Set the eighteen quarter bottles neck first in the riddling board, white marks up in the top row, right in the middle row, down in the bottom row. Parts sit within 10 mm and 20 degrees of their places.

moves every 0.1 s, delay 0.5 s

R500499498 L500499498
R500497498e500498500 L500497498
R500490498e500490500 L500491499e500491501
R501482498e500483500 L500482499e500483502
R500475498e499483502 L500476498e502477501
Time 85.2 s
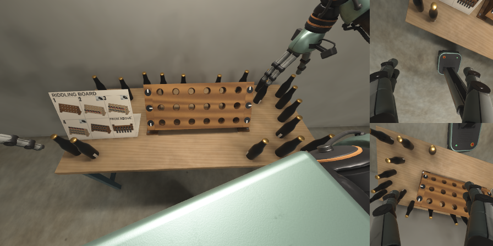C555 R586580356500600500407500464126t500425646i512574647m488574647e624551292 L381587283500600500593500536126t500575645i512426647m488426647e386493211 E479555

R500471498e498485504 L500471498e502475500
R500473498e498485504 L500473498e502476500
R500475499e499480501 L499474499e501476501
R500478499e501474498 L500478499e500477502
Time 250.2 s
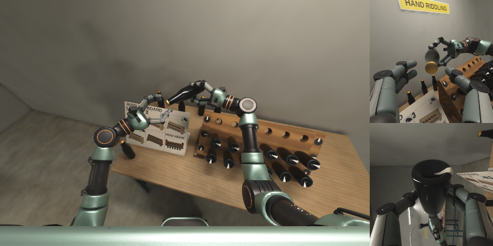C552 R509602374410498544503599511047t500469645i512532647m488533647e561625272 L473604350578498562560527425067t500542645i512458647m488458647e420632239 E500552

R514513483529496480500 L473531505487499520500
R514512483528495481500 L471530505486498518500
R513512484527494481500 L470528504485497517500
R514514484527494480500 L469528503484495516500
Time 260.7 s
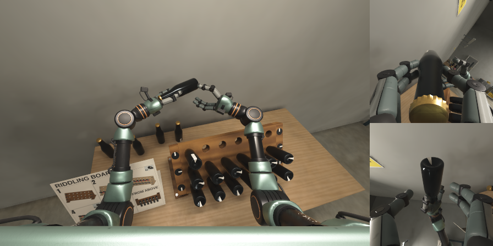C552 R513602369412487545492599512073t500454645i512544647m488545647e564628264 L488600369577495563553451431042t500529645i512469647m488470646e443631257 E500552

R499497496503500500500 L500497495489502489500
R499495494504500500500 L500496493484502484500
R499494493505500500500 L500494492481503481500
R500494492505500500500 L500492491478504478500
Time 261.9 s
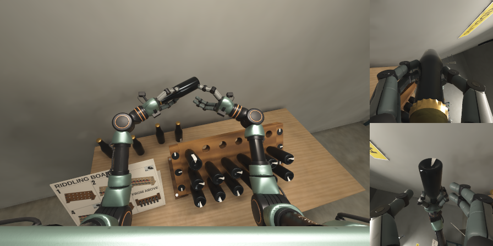C552 R513599364412482543492596525073t500454645i512544647m488545647e565629261 L488597363579488560506404474042t500529645i512469647m488470646e443632253 E500552

R500494492505500500500 L500492491475507477500
R500495493505500500500 L500493492477507479500
R500495494505500500500 L500494492480507482500
R500495495504500500500 L500495494484505486500
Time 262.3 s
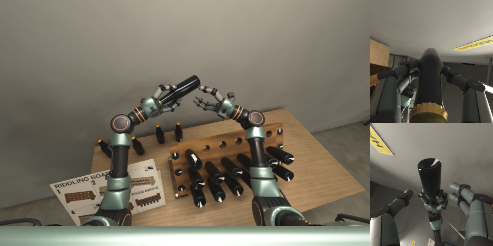C552 R513596361412477541492593535073t500454645i512544647m488545647e565630260 L488594360580484558468407518042t500529645i512469647m488470646e443632251 E500552

R498495496503501500500 L500496495488504490500
R490494501 L500497497494502494500
R481492506
R475491510
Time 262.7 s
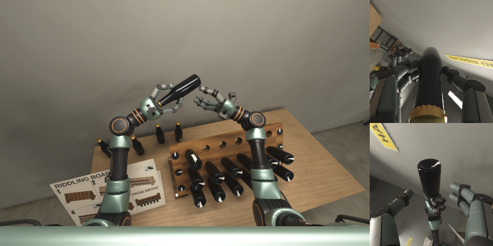C552 R513594359412474540492591541073t500454645i512544647m488545647e565630258 L488592357580480556448430549042t500529645i512469647m488470646e442633250 E500552

R474492510t500504500i500496500m500496500
R480493507t500512500i500488500m500488500
R487494504t500512500m500488500
R493496501t500512500i500488500m500488500
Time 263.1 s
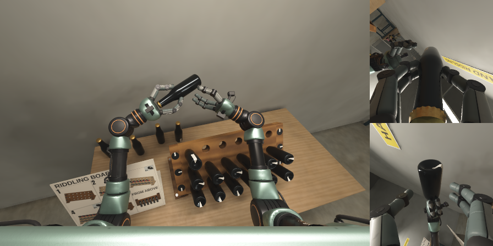C552 R509592360412473540492590543073t500454645i512544647m488545647e561630260 L488591356580479556445438556042t500529645i512469647m488470646e442633249 E500552

R497498500t500512500i500488500m500488500
Rt500501500i500499500m500499500 L501498498
Rt500513497i500491498m500491498
Rt500526492i500482495m500482495
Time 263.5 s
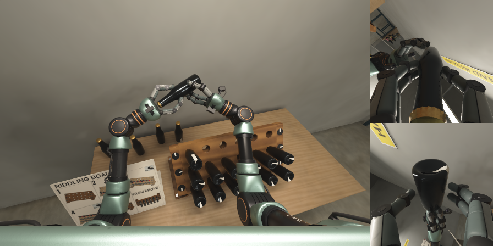C552 R501590364412473540492590543056t500463645i512536647m488536647e553629264 L488592356580479556445438556042t500529645i512469647m488470647e443633249 E500552

Rt500534486i500474492m500474492 L500499498t500476492i500522494m500520494
Rt500533487 L499499497500500500500t500492498i500508499m500507499
R500498499t500534487i500473492m500473492 L497499495t500501500i500499500m500499500
R505497502 L489501490t500502500i500498500m500498500
R511496506501500500500 L480504484t500503500i500497500m500497500
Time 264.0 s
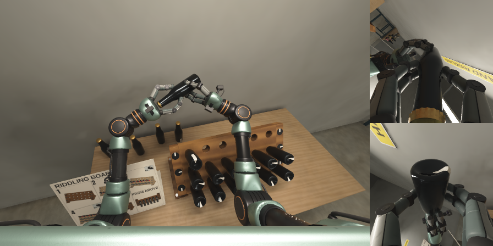C552 R500590364412473540492590543048t500467646i512532647m488532647e551628264 L488591356580479556445438556042t500529645i512469647m488470647e442633249 E500552

R518493509502500500500 L471509479501500502500t500506500i500495500m500494500
R523494509504500498500 L466513477502500506500t500514501i500487500m500487500
R521499498510500493500 L472521486506501516500i500489500m500488500
R519505485517500489500 L480528497511501526500t500510501
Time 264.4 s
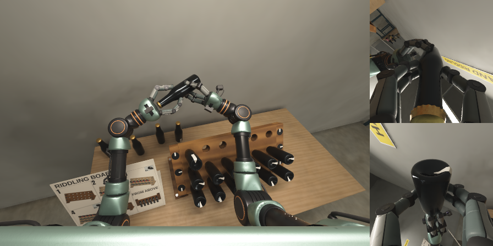C552 R501590365412474540492590542047t500468645i512532647m488532646e552628265 L486592355580479556445438556044t500530645i512468647m488470647e439633247 E500552

R516511477520500487500 L485529505513502531500t500504500
R514513475521499486500 L488529508513503532500
R512512472522498486500 L488529509512504532500
R511513470523497486500 L486530510511505532500
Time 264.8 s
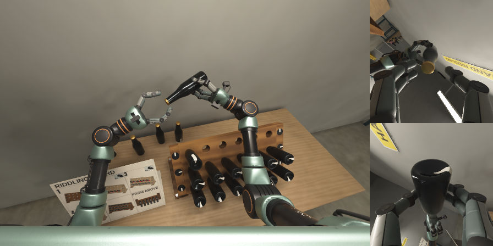C552 R509589368411475538496587549047t500468645i512532647m488532646e562627269 L474598347582487555453430553066t500542646i512458647m488459647e419632240 E500552

R510515468524496485500 L482530510510506532500
R510515466525495485500 L480530510509507532500
R511516464526494485500 L478531510506509532500
R511517463528493484500 L476531509504510532500
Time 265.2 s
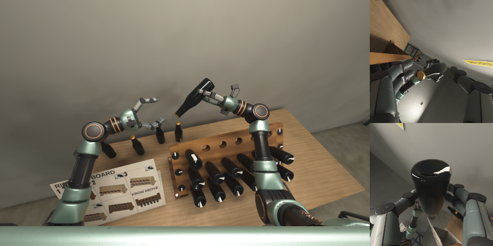C552 R515595357406483530512567573047t500468645i512532647m488532646e570628263 L468612351584515552493408539073t500546646i512455647m488456647e410628245 E500552

R511519461529491484500 L473532509502511533500
R511519461528489485500 L473531507500510531500
R511519461528488486500 L471529506497510529500
R511520461529487486500 L470529504495511528500
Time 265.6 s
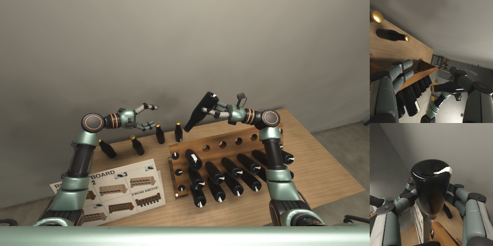C552 R519603343402496520518533593047t500468645i512532647m488532646e580628255 L459626355575546547539411525073t500546646i512455647m488456647e409626253 E500552

R510521463529486487500 L470527502493510526500
R510523463529484487500 L469527500490510526500
R510525466529484488500 L469525499489509525500
R510526470528485489500 L471523497488508523500
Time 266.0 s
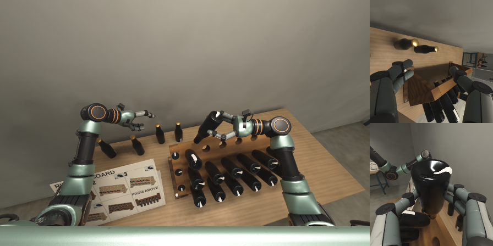C552 R524612327401513508506488599047t500468645i512532647m488532646e590626246 L446641359553576536578439515073t500546646i512455647m488456647e413625263 E500552

R509525478526487490500 L476519496489507519500
R508522485523489490500 L481515495490506516500
R506517490518492492500 L486511495492505512500
R504512494513495495500 L490507496495503508500
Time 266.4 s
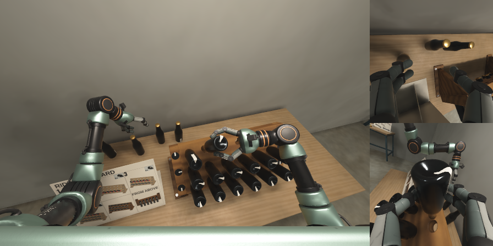C552 R528623312405531496480449584047t500468645i512532647m488532646e598623238 L433653359526595519596473507073t500546646i512455647m488456647e419622272 E500552

R502506496507497497500 L494503497497502504500
hold
R500498499 L500499499
hold
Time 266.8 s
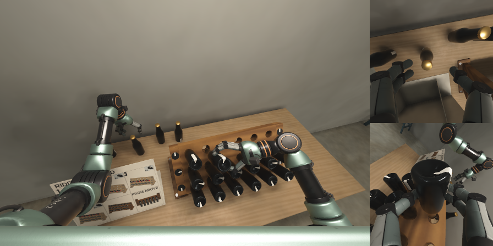C552 R532633305411545494460429558047t500468645i512532647m488532646e601621232 L424660358504600503600496500073t500546646i512455647m488456647e425620278 E500552

hold
R500498499501500500500
R499500501502500501500 L501505498
R498503504503499502500 L503516496
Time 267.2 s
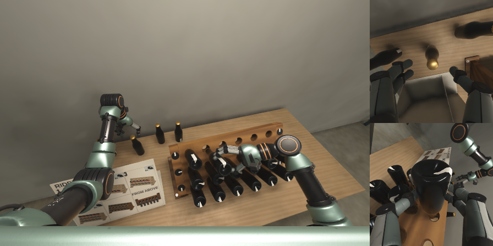C552 R533635304413548495457427553047t500468645i512532647m488532646e602621231 L422662357500600500600500498073t500546646i512455647m488456647e425620279 E500552

R497507509 L503527495500499501500
R496511515 L501536497
R494514518501500500500 L500540499
R493517521 L499540499
R494517521 L499534499t500492500i500508500m500508500
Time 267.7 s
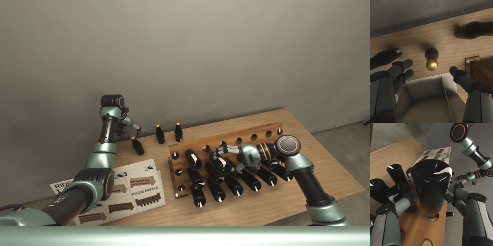C552 R532636306412547495457425551047t500468645i512532647m488532646e600622231 L423665357500600500600500498073t500546646i512455647m488456647e426620278 E500552

R495515518 L499526499t500488500i500512500m500512500
R497511513 L500516499t500488500i500512500m500512500
R498507508 L500509498t500488500i500512500m500512500
R499502504 L500503498t500488500i500512500m500512500
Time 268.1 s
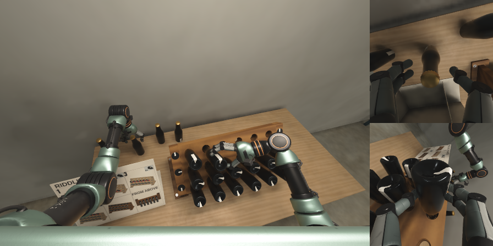C552 R530643313412546495458424550047t500468645i512532647m488532646e590627237 L423681356499600499600501499073t500546646i512455647m488456647e428622277 E500552

Lt500494499i500504499m500504499
R500501502t500518496i500486497m500486497 Lt500482494i500513496m500513496
R501500502t500499500i500499500m500499500 L500501500t500470488i500522493m500522493
R507497502t500498500i500501500m500501500 L500494500t500467486i500526492m500525492
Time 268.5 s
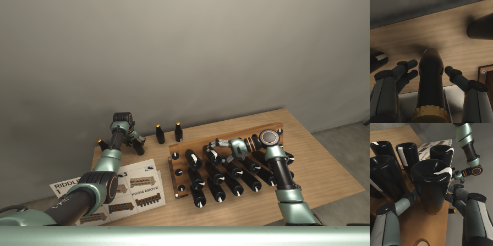C552 R529648320412546495458424550047t500468645i512532647m488532646e583629243 L423690356499600500600501499049t500533646i512467647m488468647e429621277 E500552

R517492502t500498500i500503500m500503500 L501481499t500466486i500528491m500527491
R527484504498502500500t500498500i500504500m500504500 L508466501502504495500t500467486
R534478506496504499500t500494500i500508500m500508500 L521455500505511488500
R528476512490510500500t500490500i500510500m500510500 L532454498508517483500
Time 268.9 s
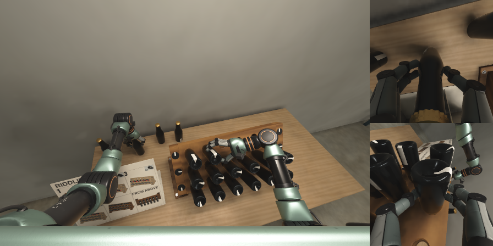C552 R529648321412546495457424550049t500467645i512532647m488533647e583630245 L423690357500600500600500499045t500531645i512469647m488469647e429621278 E500552

R514476519482517503500t500491500 L538458497510521481500
R500477523475520505500 L538462499513522481500
R491480524472521507500 L536466501515521482500
R486483522473520510500 L532470503516518485500
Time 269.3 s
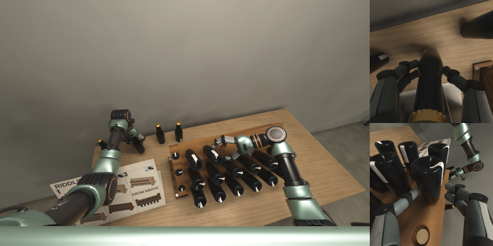C552 R539643322412547496458426553057t500463645i512537647m488537647e594625245 L428679356508600503599493492044t500530645i512469647m488469647e427623274 E500552

R485483519472519511500m500501500 L531469504518516487500
R485483517471517512500 L530468505519514488500
R485483517471516513500 L528469506520512488500
R485484517472515513500 L526469507521510489500
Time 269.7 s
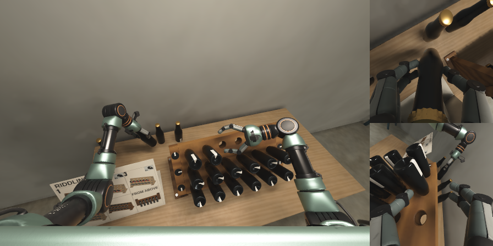C552 R540634332409542505480447583073t500454645i512544647m488544647e596622250 L444663357535593513587473460044t500530645i512468647m488469646e425625270 E500552

R483483518471514514500 L526468507522509489500
R483483518470513515500 L525467506522507490500
R483483517470512515500 L524466505522505490500
R484484516471510515500 L522467504521504490500
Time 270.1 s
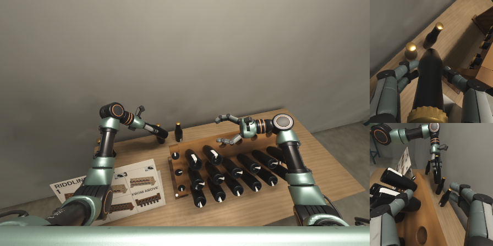C552 R534627341406530514510485598074t500454645i512544647m488545647e590624254 L457651359555579527571473435044t500530645i512469647m488469646e425626267 E500552

R484483516470510516500 L521465503521503489500
R484483516469509517500 L520465503521501488500
R484482516470508517500 L519465502520499488500
R483482517471507517500 L518464501519498488500
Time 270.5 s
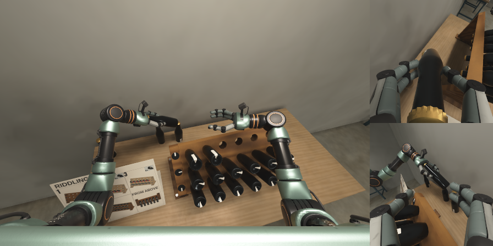C552 R527620349404518522526532591074t500454645i512544647m488545647e583626258 L468637363568559543561487421044t500530645i512469647m488469646e428628262 E500552

R483482516471505518500 L516463500518497487500
R483482516472504518500 L514464499517496486500
R484482515475504516500 L512467498514496486500
R486484512480503514500 L509472498511496488500
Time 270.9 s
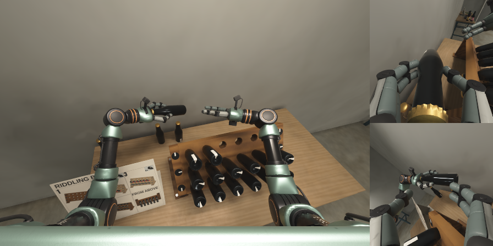C552 R520612357404505529523574563074t500454645i512544647m488545647e576627262 L477623365577533556558502419044t500530645i512469647m488469646e432631258 E500552

R489487509485502511500 L506478498509496491500
R493492505490501507500 L504485498506497494500
R497495501
L500496498501500498500
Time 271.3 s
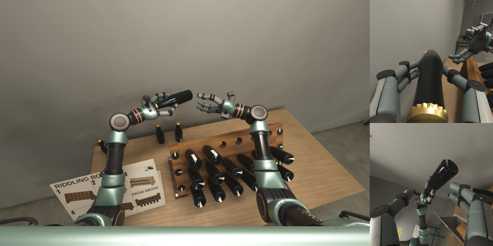C552 R513605365407494535505596527074t500454645i512544647m488545647e567627266 L484608366577504564563509423044t500530645i512469647m488469646e439632253 E500552

hold
hold
hold
R500499498500501500500 L501498498495502495500
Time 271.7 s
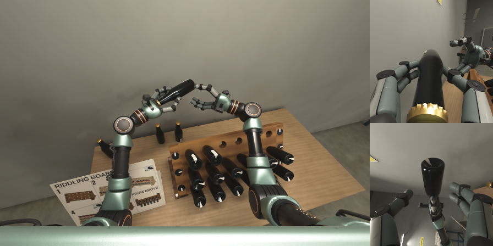C552 R510602368408490538494599512074t500454645i512544647m488545647e563627268 L485601366574492567568510427044t500530645i512469647m488469646e443632251 E500552

R500499498501501500500 L502499499489503489500
R501499499502501501500 L502498500484504484500
R502499500502501501500 L502498500480504481500
R503500500502501500500 L503498500477505479500
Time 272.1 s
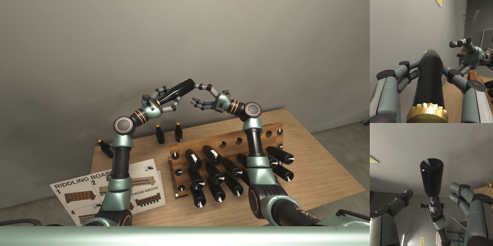C552 R510601368408490538494599512074t500454645i512544647m488545647e563627268 L485601366574491567568509427044t500530645i512469647m488469646e443632251 E500552

R503499499502501500500 L503498501475506477500
R503499499501502500500 L503497501475506477500
R502499499502502500500 L503497501474506478500
R502499499 L503497501474506478500
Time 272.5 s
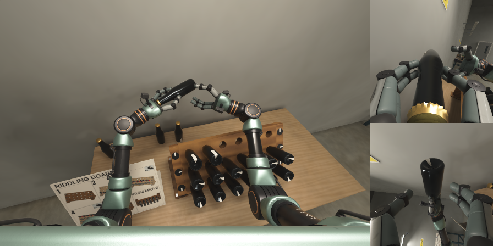C552 R510601368409488539493599514074t500454645i512544647m488545647e563627268 L486601366575490565562479425044t500530645i512469647m488469646e443632252 E500552

R503500500502501500500 L502497501473506477500
R503500500502502500500 L502498501473506478500
R503499499502502500500 L503497501473506478500
R503499499 L503497501473506478500
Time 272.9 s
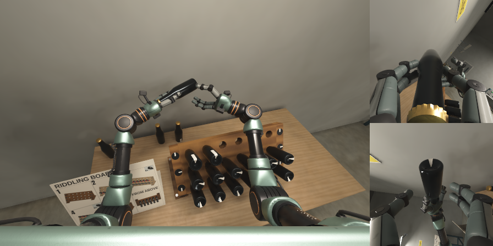C552 R512602369410488541494598517074t500454645i512544647m488545647e564627267 L487601367578490562542435437044t500530645i512468647m488469646e443632255 E500552

R503499500502501500500 L502497500474506479500
R503499500502502500500 L502497501473506479500
R503499499502502500500 L502497501472507479500
R502499499502502500500 L503497501473507479500
